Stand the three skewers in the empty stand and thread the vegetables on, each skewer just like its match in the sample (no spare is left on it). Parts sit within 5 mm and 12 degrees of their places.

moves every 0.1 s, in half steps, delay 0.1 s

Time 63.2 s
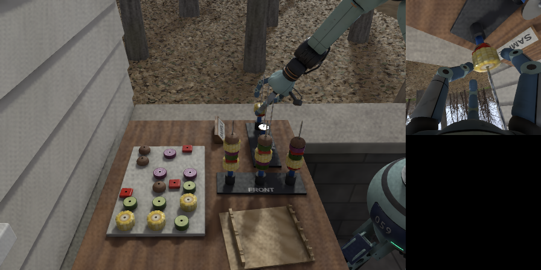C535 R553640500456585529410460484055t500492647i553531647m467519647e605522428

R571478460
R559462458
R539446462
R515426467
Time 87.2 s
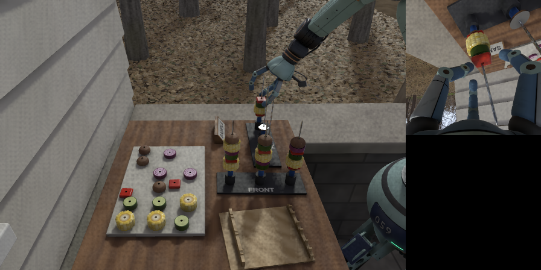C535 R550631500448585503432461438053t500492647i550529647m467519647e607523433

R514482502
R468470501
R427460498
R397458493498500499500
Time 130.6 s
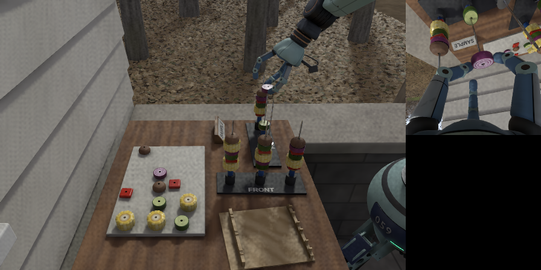C535 R548611478448585498437460434046t500491647i541524647m467519647e615514412

R502578501
R502578501
R500576500
R499568502
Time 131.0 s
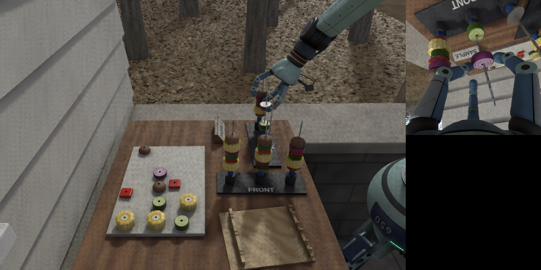C535 R548629478448585498437460434046t500491647i541524647m467519647e608519421

R502552501
R502532501
R500516500
hold
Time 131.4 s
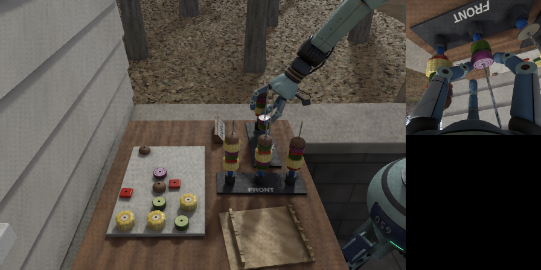C535 R548639479448585498437460434046t500491647i541524647m467519647e605521426

hold
hold
Rt500501500i506504500
Rt500502499
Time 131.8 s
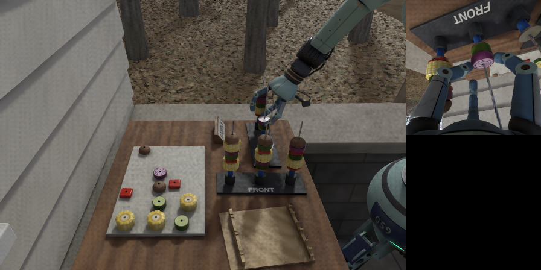C535 R548639478448585498437460434046t500491647i541524647m467519647e605521426

Ri506503500
Ri506503500
Rt500499501i506503500
Rt500499501i506503500
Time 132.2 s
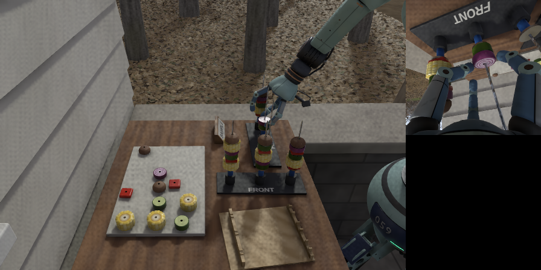C535 R548639478448585498437460434050t500493646i547528647m467519647e605521426

Ri506503500
hold
hold
hold
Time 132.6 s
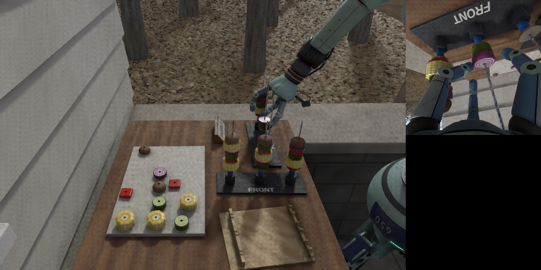C535 R548639478448585498437460434057t500492647i555532647m467519647e605521426

R520498502
R540494506
R542486507500502500500
R532474506
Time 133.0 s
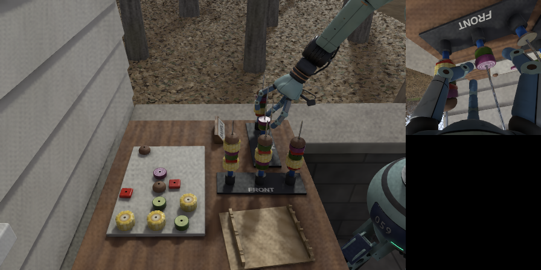C535 R553638479448585498437460434057t500492647i555532647m467519647e607521426

R507450504500504500500
R480426504500508500500
R460408500500510500500
R447400496498510499500
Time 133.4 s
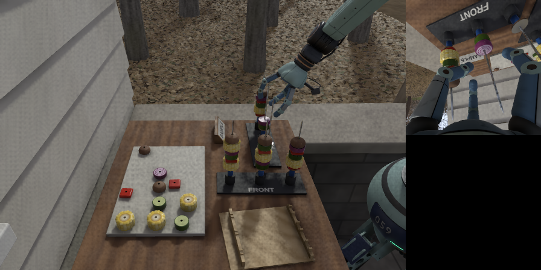C535 R553626480447585501434460437057t500492647i555532647m467519647e611517420

R437406480498512499500
R430416463499512502500
R425428445499514502500
R422440429497514501500
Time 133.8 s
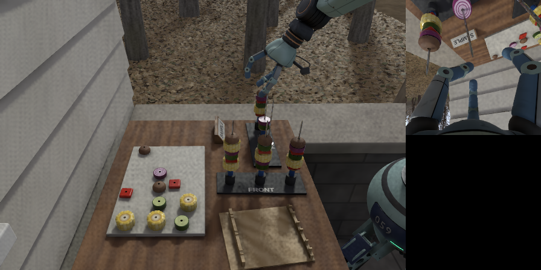C535 R539606475448585505428459443057t500492647i555532647m467519647e615514408

R420454420497516501500
R422464415499516502500
R422474408499516502500
R424482407497516501500
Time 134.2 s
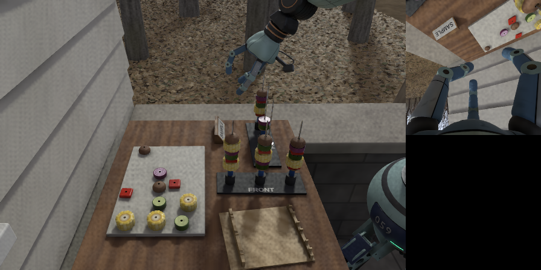C535 R522597457449585511422459452057t500492647i555532647m467519647e617512399

R425496405497516501500
R427510406497516501500
R433528406497516501500
R438546409497516501500
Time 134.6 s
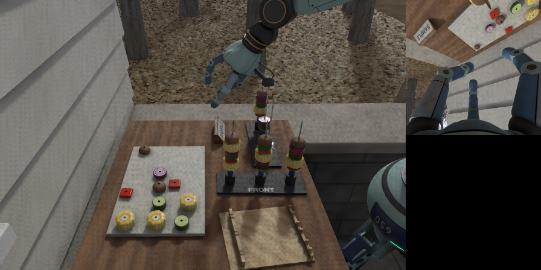C535 R504598434451585517417459463057t500492647i555532647m467519647e612514396

R449568417497516501500
R456584425497516501500
R468598435497514501500
R476606442499514502500
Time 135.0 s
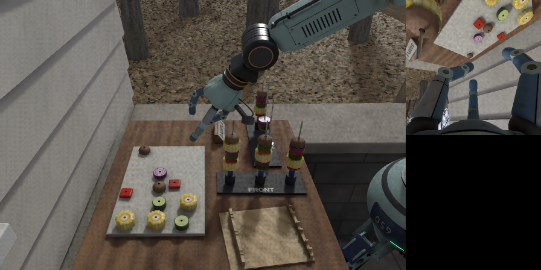C535 R495613419452585522413459472057t500492647i555532647m467519647e603517394

R481608448499514502500
R481606452497512501500
R485602460497510501500
R489590469500508500500
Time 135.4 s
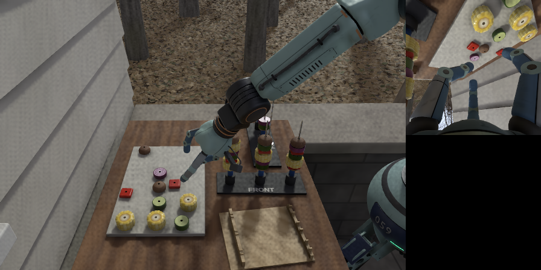C535 R491636408454585526411458480057t500492647i555532647m467519647e589526391

R493568481500506500500
R496546492
R498522499
R500506500
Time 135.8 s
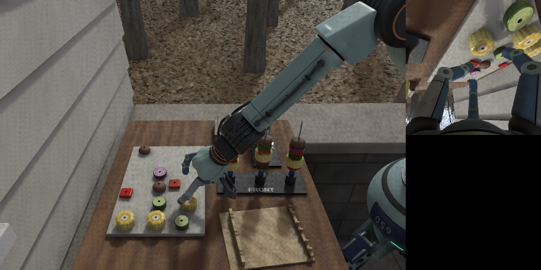C535 R490650405455585527411459483057t500492647i555532647m467519647e580533388

hold
hold
R499512502
R499526502
R500534500498502499500
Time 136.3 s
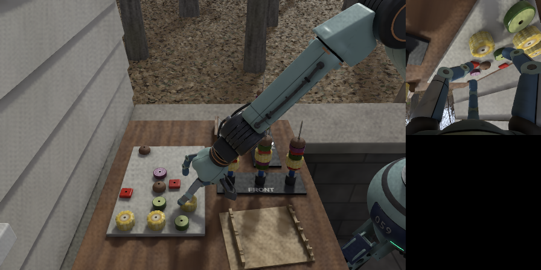C535 R490652405455585527411458483057t500492647i555532647m467519647e578535388

R500534500
R500528500
R500518500
hold
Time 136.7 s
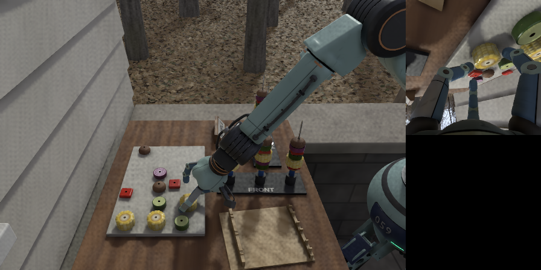C535 R490658405456586527410458485057t500492647i555532647m467519647e575538388

hold
R500500500
hold
Ri495497501
Ri494496501
Ri494496501
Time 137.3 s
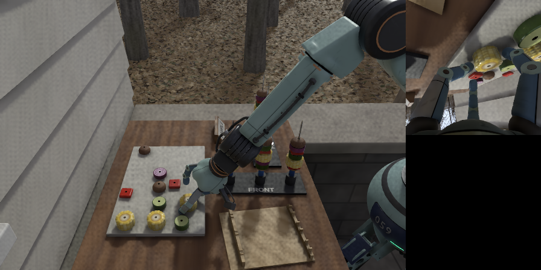C535 R490659405456586527410458485056t500492647i554531647m467519647e575538388

Ri494496501
Ri495497500
Ri494497500
Rt500500499i494497500
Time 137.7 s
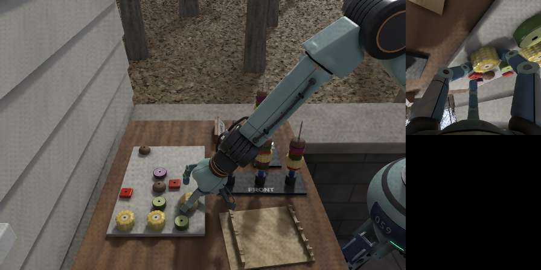C535 R490659405456586527410458485051t500492647i548528648m467519647e575538388

Ri494497500
Rt500501498
Rt500502499
Rt500503499
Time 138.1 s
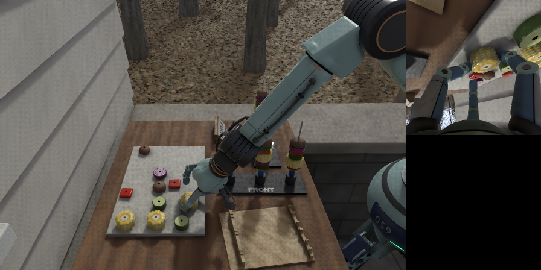C535 R490659405456586527410458485051t500491646i546528648m467519647e575538388

hold
hold
R500478500
R501452503
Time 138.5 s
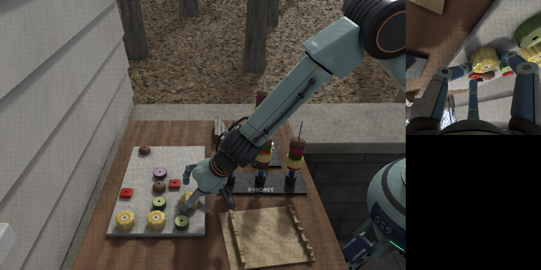C535 R490658405456586527410459485051t500491646i546528648m467519647e575538388

R501422511
R501402523
R499394542500496500500
R500398561500492500500
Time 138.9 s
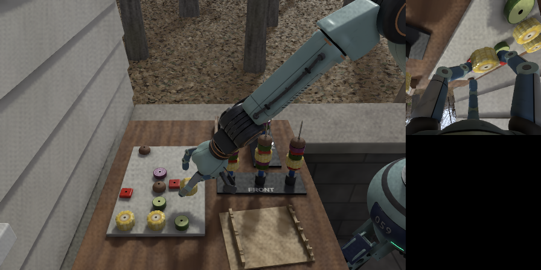C535 R490643407455585527410458484051t500491646i546528648m467519647e582531390

R502406574502488501500
R506412582502486501500
R519420586503486499500
R535428589503486499500
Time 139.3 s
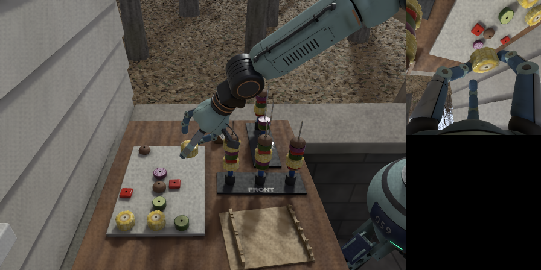C535 R490623422453585523412458477051t500491646i546528648m467519647e593523395

R552438588501486498500
R566448584501484498500
R575458580502484501500
R584464579502484501500
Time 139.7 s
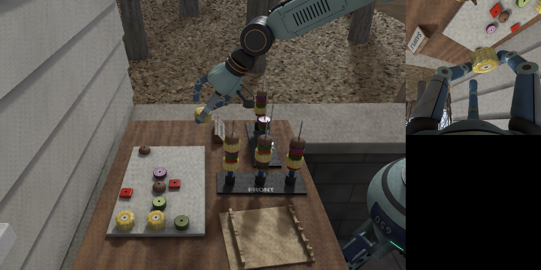C535 R503607443451585518415458466051t500491646i546528648m467519647e607516400

R590470574503484499500
R593476571503484499500
R594480569503486499500
R595480572501486498500
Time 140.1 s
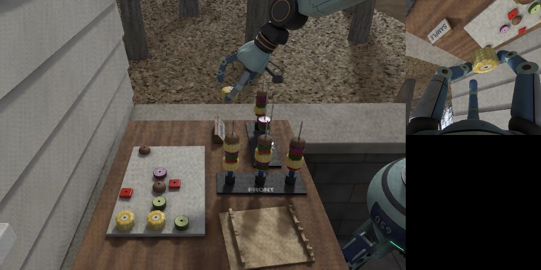C535 R520602458449585513420458458051t500491646i546528648m467519647e615513400

R593482571501486498500
R590486566503488497500
R575492555503492497500
R558500543501494498500
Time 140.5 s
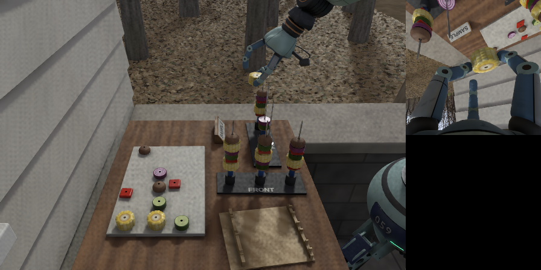C535 R542597474448585509424459449051t500491646i546528648m467519647e620511401

R535508528
R517514514501498498500
R507510504
hold
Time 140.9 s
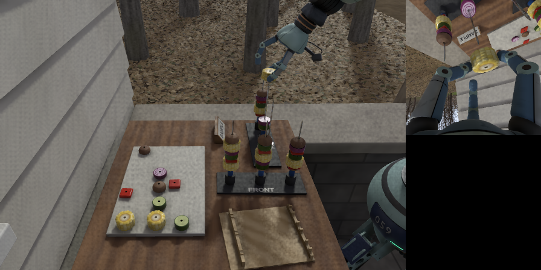C535 R549599479448585507426459447051t500491646i546528648m467519647e620512403

hold
hold
R498510499
R498518499
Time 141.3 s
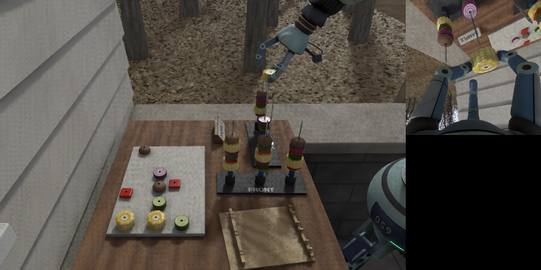C535 R549599479448585508426459447051t500491646i546528648m467519647e620512403

R500524500
R501526498
R500520500
R500514500
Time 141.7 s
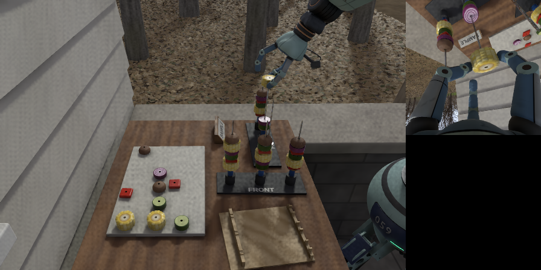C535 R549604479448585508425459447051t500491646i546528648m467519647e618512405

hold
R500502500
R500500500
hold
R500502500
R500516500
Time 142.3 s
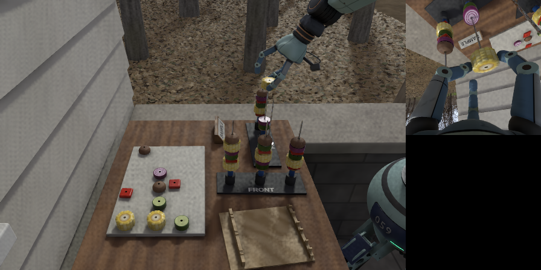C535 R549606479448585508425459447051t500491646i546528648m467519647e618512406

R500536500
R500556500
R502568501
R501572503
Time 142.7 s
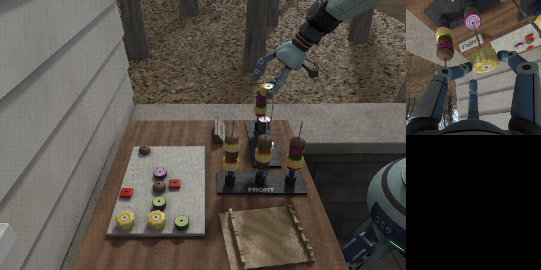C535 R549613479448585508425459447051t500491646i546528648m467519647e616513409

R499572502
R500568500
R502558501
R502544501
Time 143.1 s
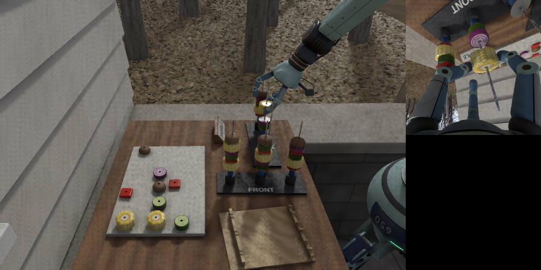C535 R549628479448585507426459447051t500491646i546528648m467519647e610516416

R500528500
R500512500
hold
hold
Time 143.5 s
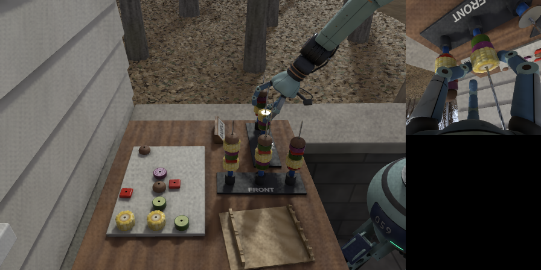C535 R549635479448585508425460447051t500491646i546528648m467519647e608518420

R500500500t500501501i506504500
hold
Rt500502500i506504499
Rt500501499i504502499
Rt500500499i501500499
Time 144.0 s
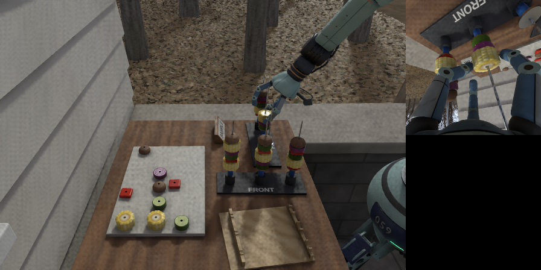C535 R549635479448585508425460447055t500493647i552532648m467519647e608518420

Rt500499500
Ri500499499
hold
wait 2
R521498498
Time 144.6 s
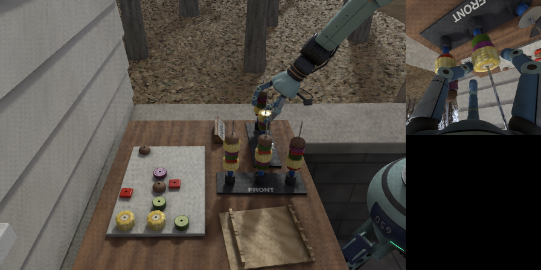C535 R549635479448585508425460447055t500492647i553531647m467519647e608518420

R540496498
R545490497
R532484498
R501470496
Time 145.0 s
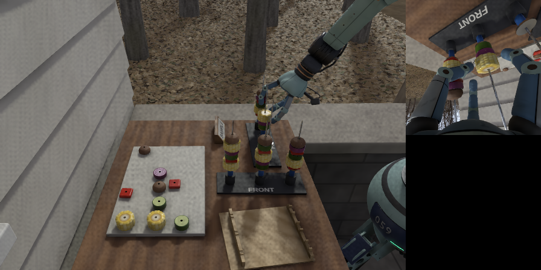C535 R557633479448585508426459447055t500492647i553531647m467519647e612516418

R466452496
R435438494
R416430493500498500500
R404436485
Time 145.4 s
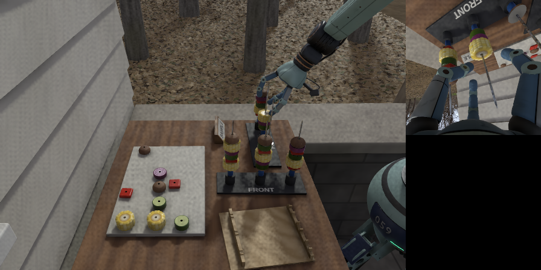C535 R550624478448585508425460447055t500492647i553531647m467519647e613515413

R398448476500498500500
R394466464499498502500
R391482453
R392498445497498501500
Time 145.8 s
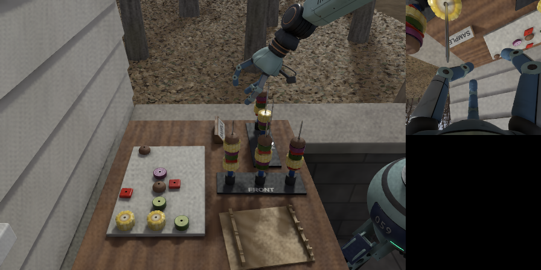C535 R528613473449586507426460446055t500492647i553531647m467519647e609516410

R395508442
R397516440499498502500
R400520437
R401526433499498502500
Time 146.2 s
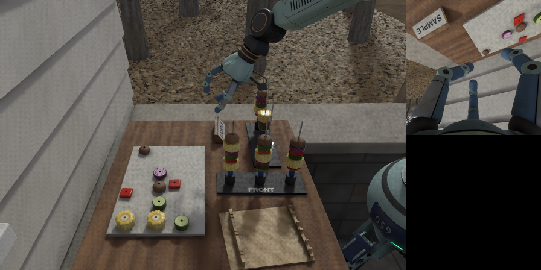C535 R505614461449586506427460445055t500492647i553531647m467519647e599520410

R402530431
R403534434499498502500
R406536433
R406538433499498502500
